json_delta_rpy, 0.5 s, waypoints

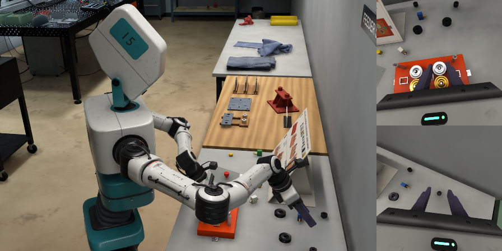R 592 -379 157, 55 -11 -82, -21 -98 0, 54. L 393 -129 59, 49 -27 -83, -48 -88 0, 43. Base. Camera -121 -1372 1059, 26 87 -43, 95 -31 -3

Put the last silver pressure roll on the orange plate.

{"right": {"position": {"x": -0.1, "y": 0.0, "z": 0.1}}, "left": {"position": {"x": -0.3, "y": 0.3, "z": -7.7}, "rotation": {"roll": 0.0, "pitch": -0.1, "yaw": 0.1}, "grip": 0.26}}
